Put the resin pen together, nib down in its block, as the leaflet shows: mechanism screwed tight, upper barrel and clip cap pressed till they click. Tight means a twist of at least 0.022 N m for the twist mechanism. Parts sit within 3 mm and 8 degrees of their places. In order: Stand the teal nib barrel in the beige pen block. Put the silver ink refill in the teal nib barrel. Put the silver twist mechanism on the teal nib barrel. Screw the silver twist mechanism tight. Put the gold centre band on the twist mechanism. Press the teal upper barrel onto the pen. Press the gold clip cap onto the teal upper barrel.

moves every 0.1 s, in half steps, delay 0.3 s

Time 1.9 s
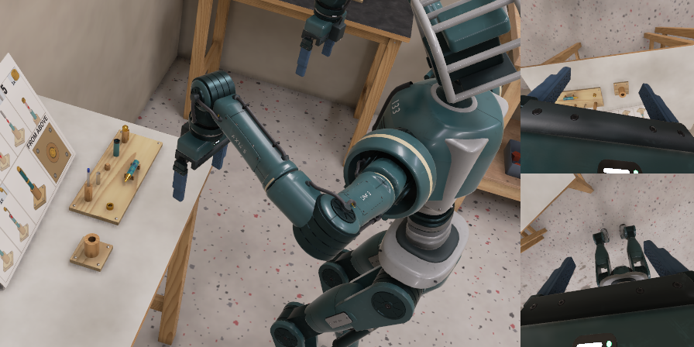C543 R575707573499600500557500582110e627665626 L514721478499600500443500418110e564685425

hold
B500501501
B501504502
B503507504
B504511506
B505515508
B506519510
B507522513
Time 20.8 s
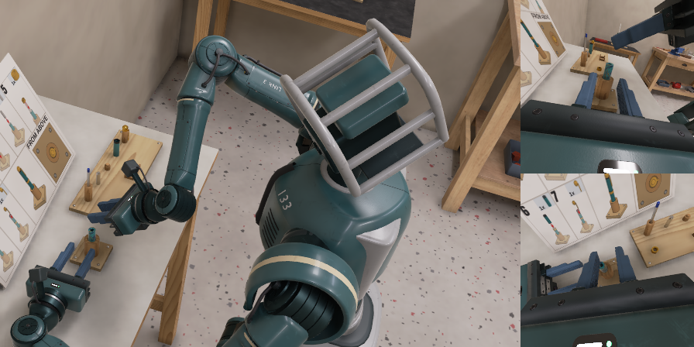C543 R465757486429563532540498592026e515686532 L461770469524500597597500476033e511764376

R485496554487494466500
R485500556489494466500
R483502556489494464500
R483504554487494464500 L500500502
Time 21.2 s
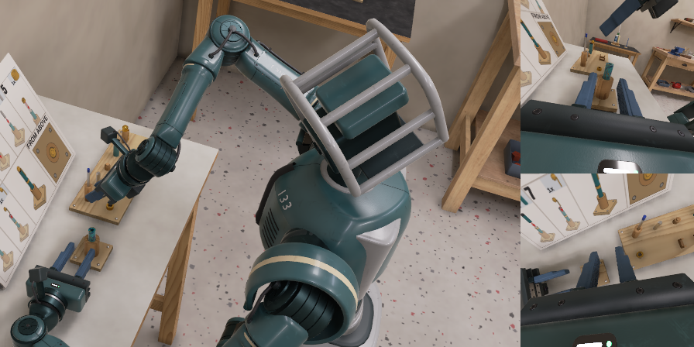C543 R462755497446581522535498594026e521684548 L461770469524500597597500476033e511764376

R485508554487494466500 L502502510
R485510552489494466500 L506502520
R487514540489494466500 L509500526
R489514526489494468500 L508500524500500502500
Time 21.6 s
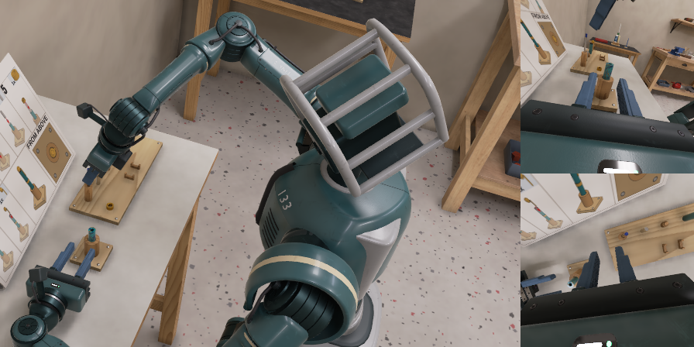C543 R458755509468594512530498595026e524688557 L461770469524500597597500476033e511764376

R494514514491496474500 L504500516
R498510506494498482500 L502500510
R500504500498498492500
R500500500
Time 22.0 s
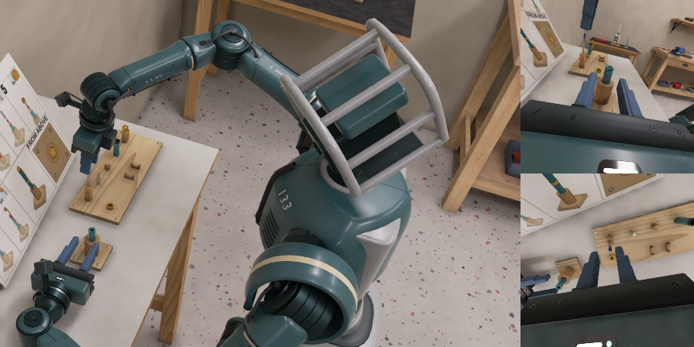C543 R456757518491600503526499597026e522694556 L462770474524500597597501476033e511765378

R500500500500500500500
hold
R500502502500500500491 L500502502500500500495
R500510502 L502502508
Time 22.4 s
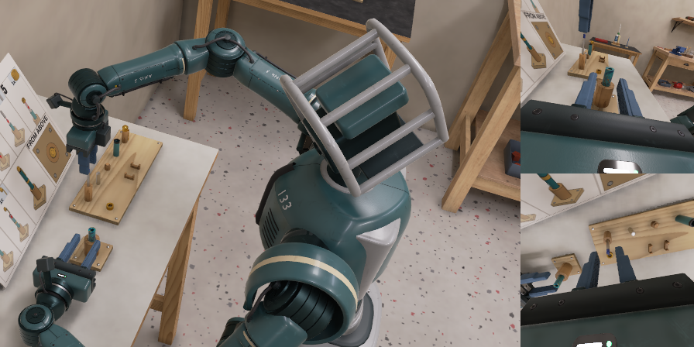C543 R455758518500600500524500597026e521697554 L463770475524500597597501476033e510765379

R498520502 L506500514
R498528502 L506500520
R500530502 L506500522
R500524500 L504500518
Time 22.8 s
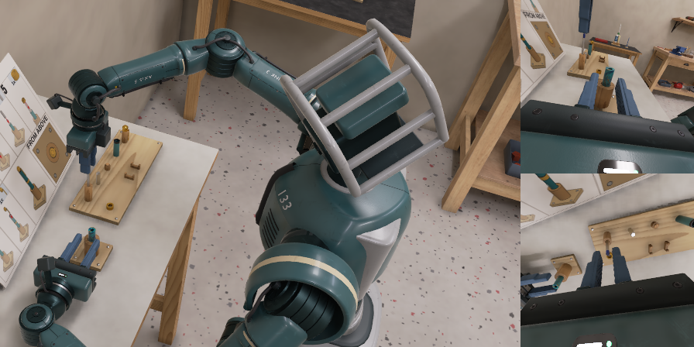C543 R455760518500600500524500597017e521697554 L463770476524500597597501476028e510765379

R500514500 L502500512
Le494494500
L500500500
hold
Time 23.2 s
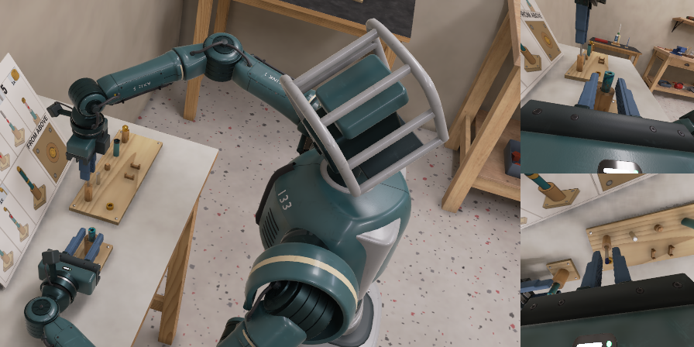C543 R455765519500600500524500597017e520700554 L464771480524500597597501476028e510766381

R500500500500500500482 L500500500500500500471
hold
hold
hold
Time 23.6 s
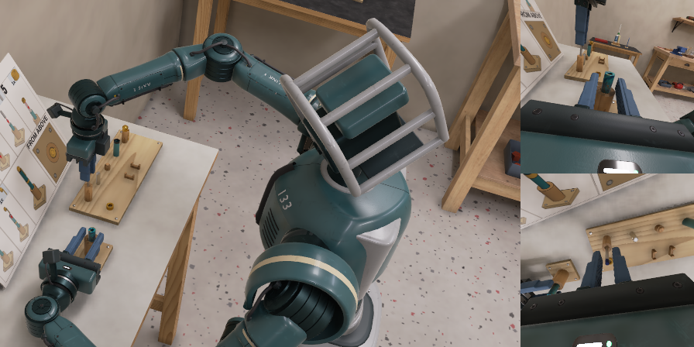C543 R455766519500600500524500597017e520700554 L464771481524500597597501476028e510765381

hold
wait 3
R500484500
R500464500
R500438500
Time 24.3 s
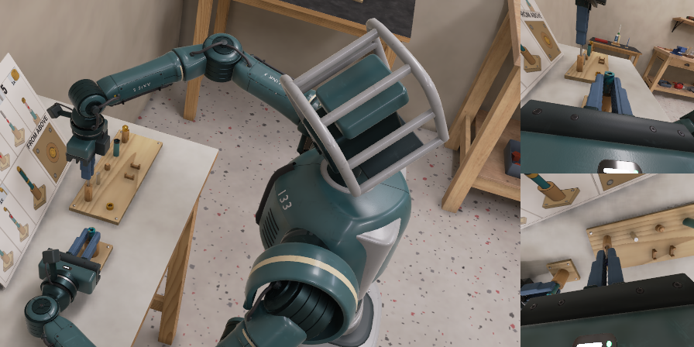C543 R455766519500600500524500597004e520700554 L464771481524500597597501476014e510765381

R500422496
R505418470
R513426440
R518446414
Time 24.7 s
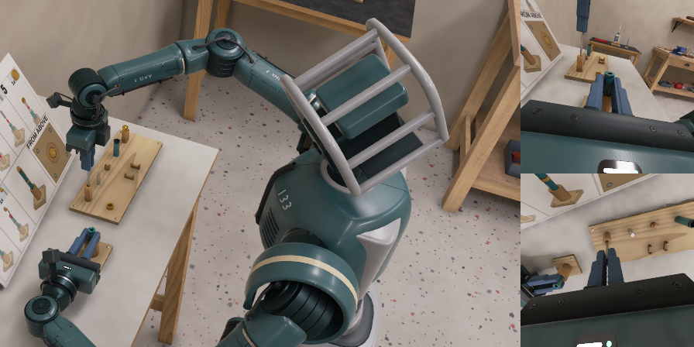C543 R455756519500600500524500597004e521697554 L464771481524500597597501476014e510765381

R520466400
R522486396e483480446
R522494396
R518506412
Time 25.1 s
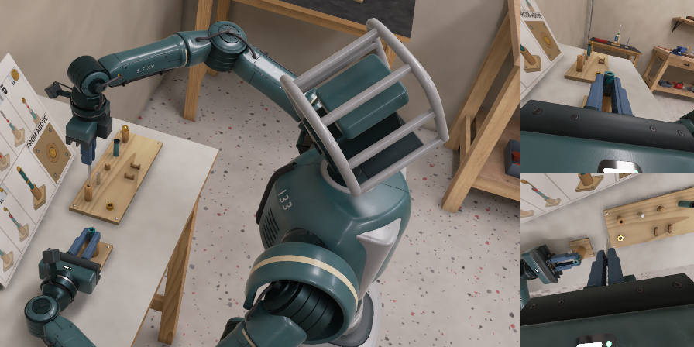C543 R458743505500600500524500597004e520689549 L464771481524500597597501476014e510765381

R513514432
R509518460
R504516480
R502510494
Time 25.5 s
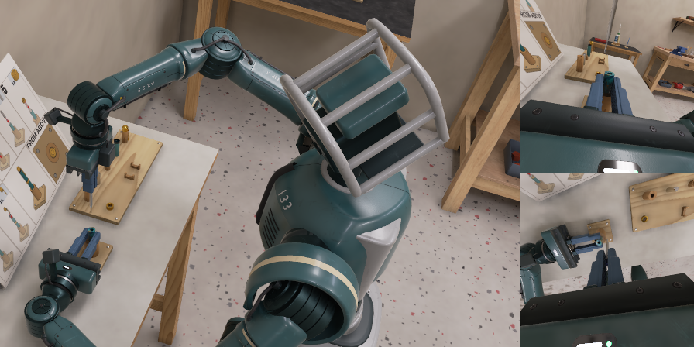C543 R462742485500600500524500597004e516687538 L464771481524500597597501476014e510765381

hold
hold
hold
R500506498
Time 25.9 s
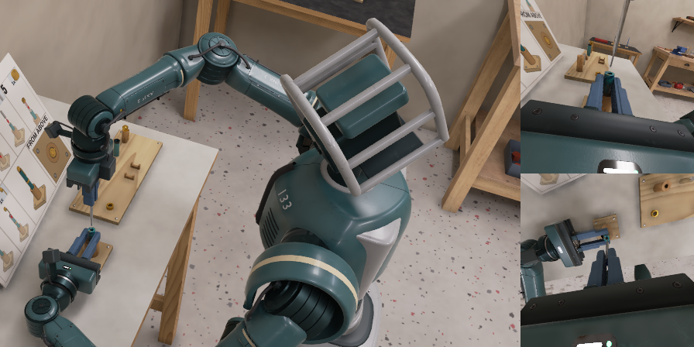C543 R463745481500600500524500597004e515688535 L464771481524500597597501476014e510765381

R500512496
R500522496
R500526498
R502534500
R500540500
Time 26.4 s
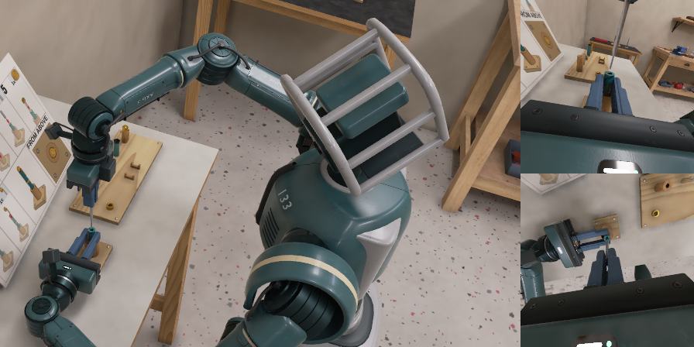C543 R463746480500600500524500597004e515689534 L464771481524500597597501476014e510765381

R500546500
R500548500
R500544500
R500536500
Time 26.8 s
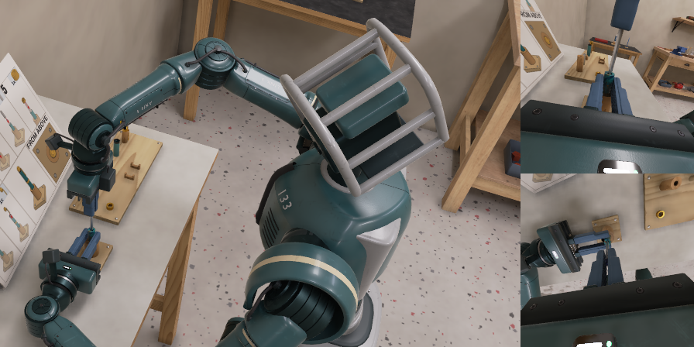C543 R463753480500600500524500597004e514692535 L464771481524500597597501476014e510765381

R500526500
R500518500
hold
hold
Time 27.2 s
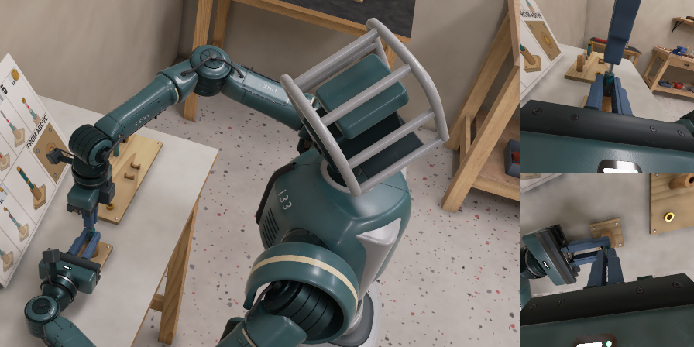C543 R463762480500600500524500597004e513697535 L464771481524500597597501476014e510765381

hold
R500500500500500500523
hold
hold
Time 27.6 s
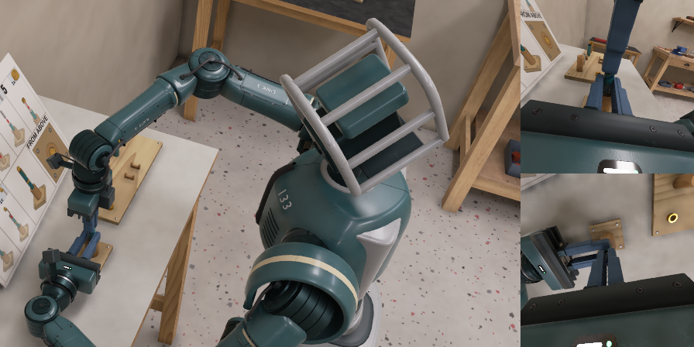C543 R463765480500600500524500597004e513698535 L464771481524500597597501476014e510765381

hold
hold
hold
R500488500
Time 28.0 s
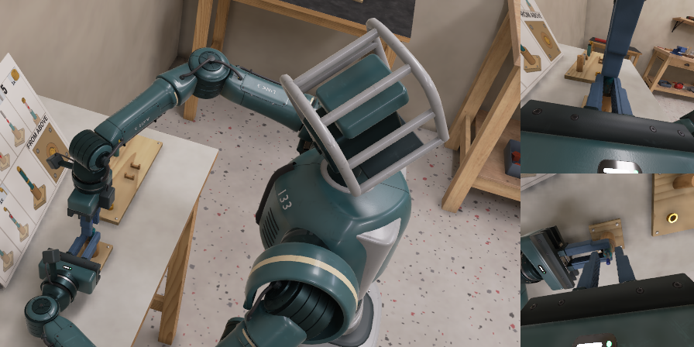C543 R463765480500600500524500597027e513698535 L464771481524500597597501476014e510765381

R500468500
R498458516
R497460544
R493474570e519480546
R492494588
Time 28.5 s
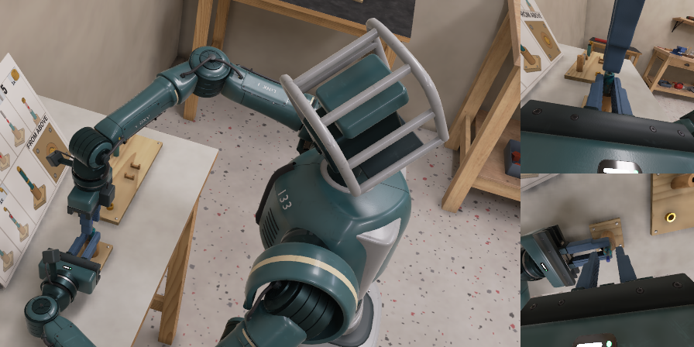C543 R463762480500600500524500597027e513696535 L464771481524500597597501476014e510765381

R490510598
R492518598
R492522596
R492528596
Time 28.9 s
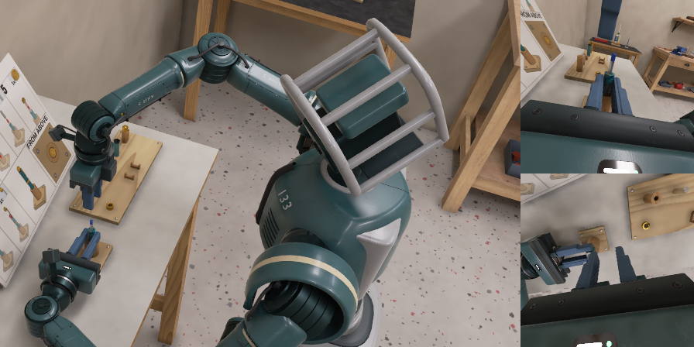C543 R462756493500600500524500597027e517693544 L464771481524500597597501476014e510765381

R492534592
R492540588
R493544576
R495546556
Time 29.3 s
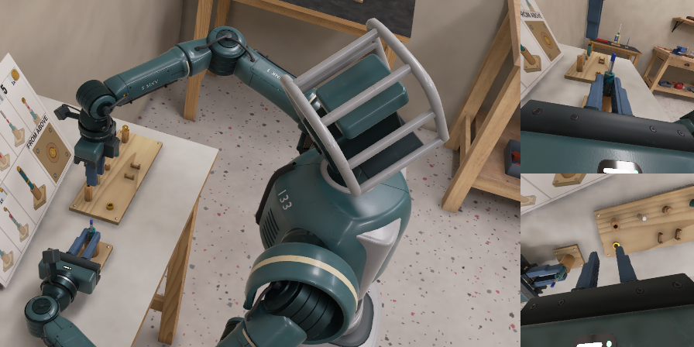C543 R460761514500600500524500597027e522696556 L464771481524500597597501476014e510765381

R499540534
R500530516
R500518506
Re496496496
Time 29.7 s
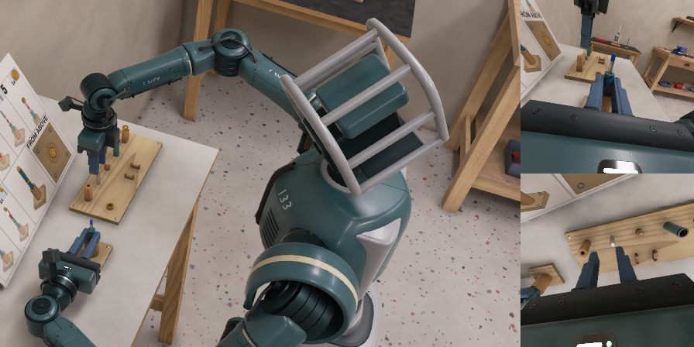C543 R459770530500600500524500597027e525702562 L464771481524500597597501476014e510765381

hold
R498498498
R500500498500502500500 L500500500
hold
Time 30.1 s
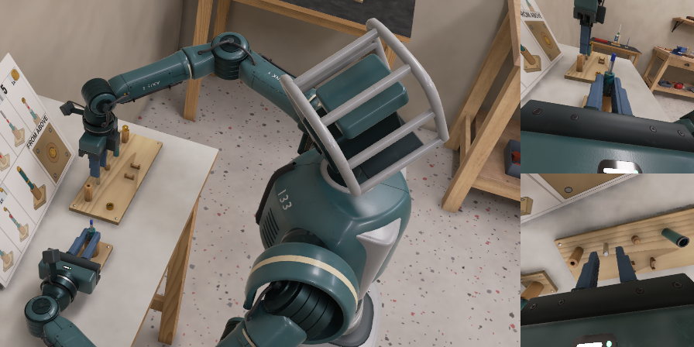C543 R459774532500600500524500597027e525704563 L464771481524500597597501476014e510765381

R500500500
R500504500500500500494
R500512498
R500522498
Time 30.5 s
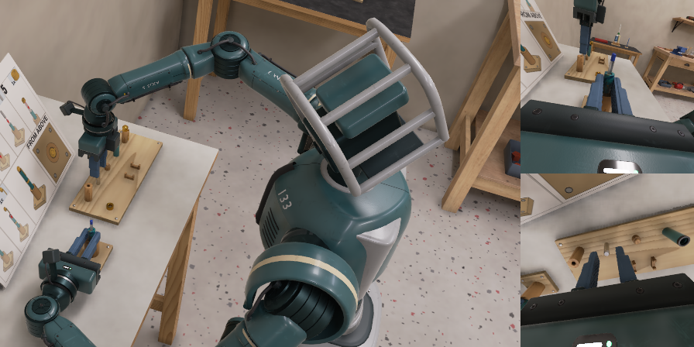C543 R459774532500600500525500597027e525703563 L464771481524500597597501476014e510765381

R498528498
R500528500
R500520500
R500510500
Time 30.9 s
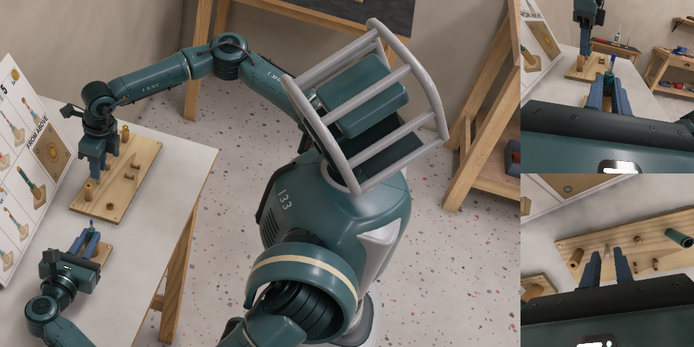C543 R458776532500600500525500597021e524704562 L464771481524500597597501476014e510765381

hold
hold
R500500500500500500478
hold
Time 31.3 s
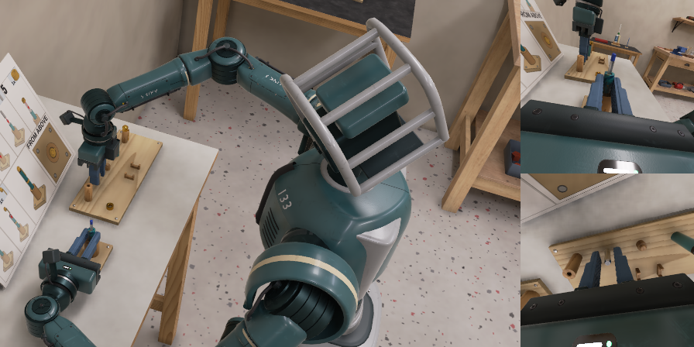C543 R458781532500600500525500597021e524707562 L464771481524500597597501476014e510765381

hold
hold
hold
hold
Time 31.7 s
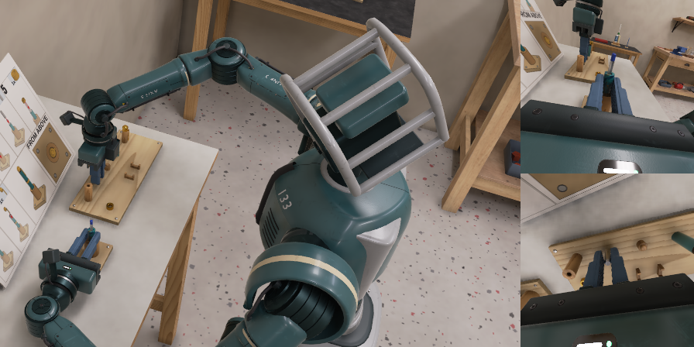C543 R458781532500600500525500597009e524707562 L464771481524500597597501476014e510765381

R500482500
R500464500
R500438492
R502424480
R503418458
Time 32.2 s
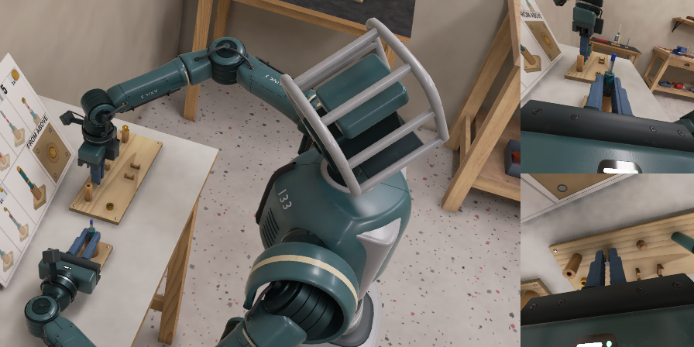C543 R458780532500600500525500597008e524706562 L464771481524500597597501476014e510765381

R505422434
R508434414
R508448406e479462452
R510462400e477470446
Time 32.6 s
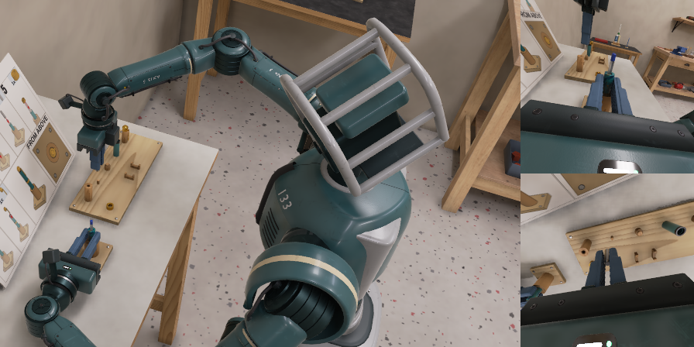C543 R459765527500600500525500597008e525699561 L464771481524500597597501476014e510765381

R510472396
R510484392
R510492394
R510504410
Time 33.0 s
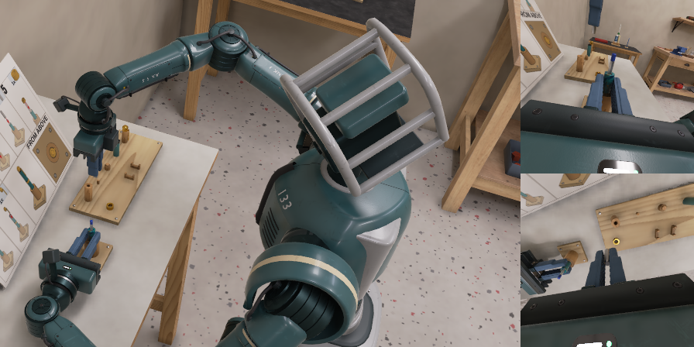C543 R461753508500600500525500597008e521692552 L464771481524500597597501476014e510765381

R507510430
R503514454
R502514478
R500510494
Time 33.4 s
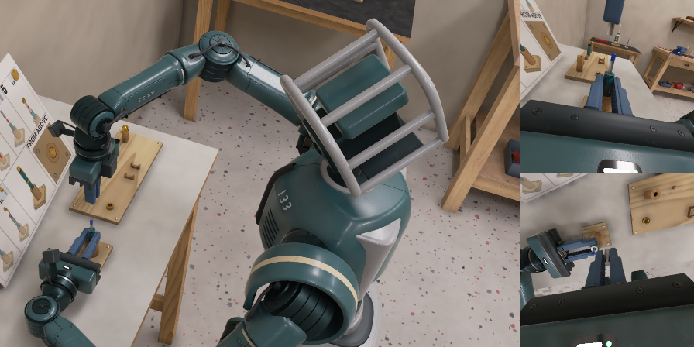C543 R463751487500600501525499597008e516691539 L464770481524500597597501476014e510765381

hold
hold
hold
R500502502
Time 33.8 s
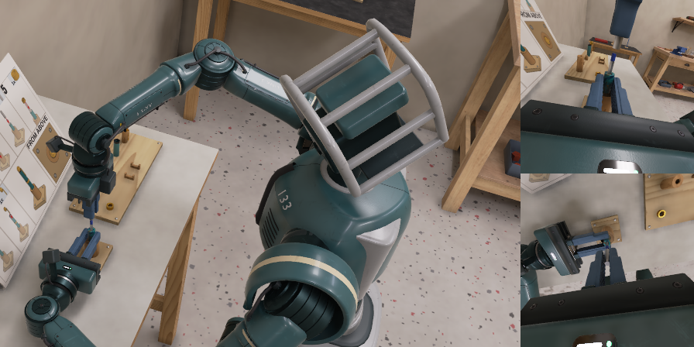C543 R464754480500600500525500597008e514692535 L464771481524500597597501476014e510765381

R500504502
R500508500
R500510500
R500512500
R500512500
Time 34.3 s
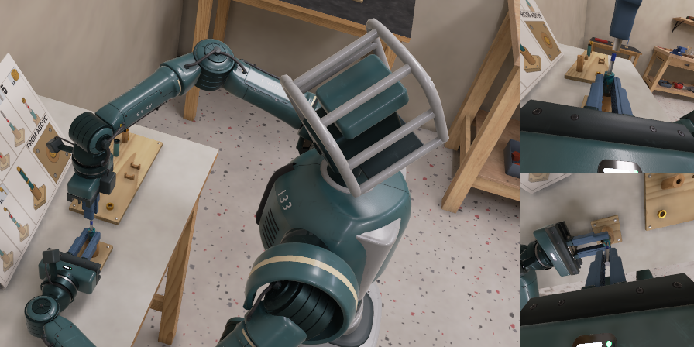C543 R464754480500600500525500597008e514693535 L464771481524500597597501476014e510765381

R500512500
R500512500
R500512500
R500512500
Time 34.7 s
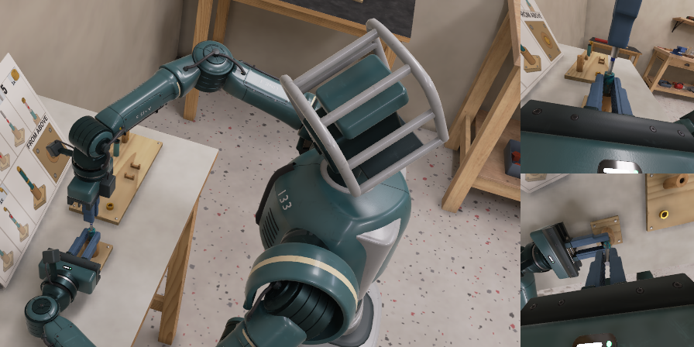C543 R464757480500600500525500597008e514694535 L464771481524500597597501476014e510765381

R500512500
R500512500
R500512500
R500512500
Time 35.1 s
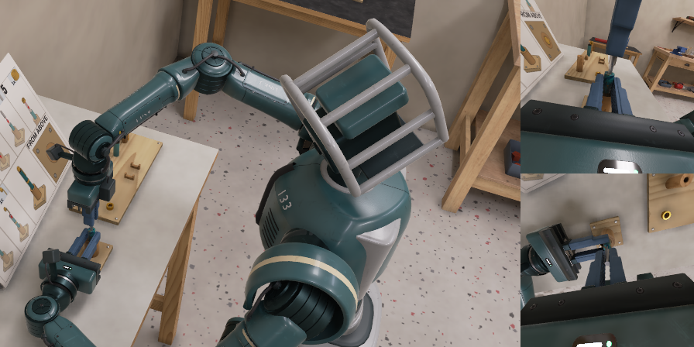C543 R463759480500600500525500597008e513695535 L464771481524500597597501476014e510765381

R500508500
hold
hold
R500504500500546500500e502490498
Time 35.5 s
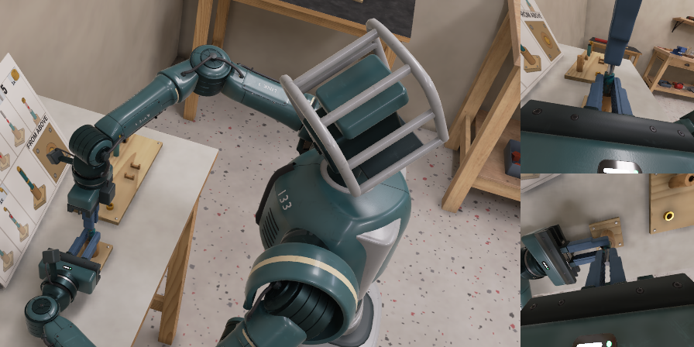C543 R464762480500600500525500597008e513696535 L464771481524500597597501476014e510765381

R500504502500592500500
R500504500500612500500
R500504500502614500500
R500504500502614500500
